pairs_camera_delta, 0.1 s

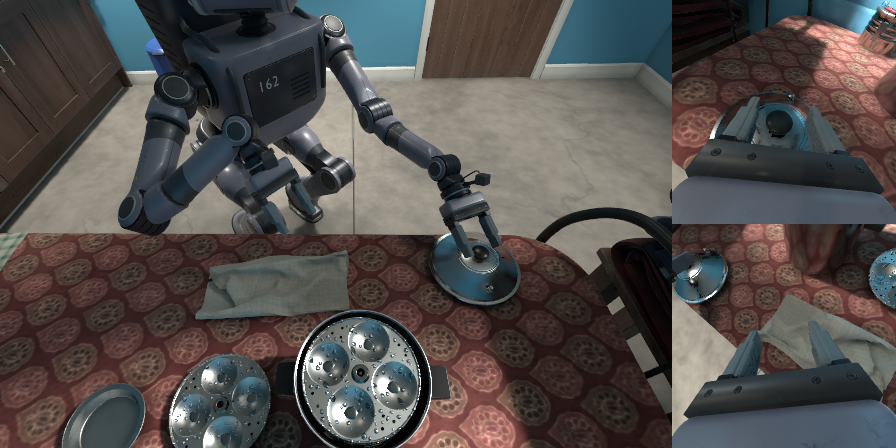R -85 -12 709, 50 83 26, -71 56 -42, 66. L 334 53 760, 34 91 -23, -93 29 -22, 66. Camera 1211, -3 -64 -77

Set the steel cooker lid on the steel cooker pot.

R: position x=+0 y=+0 z=+0 | L: position x=+4 y=+16 z=+6 rotation rx=-0.1 ry=+0.0 rz=-0.1 grip=-3
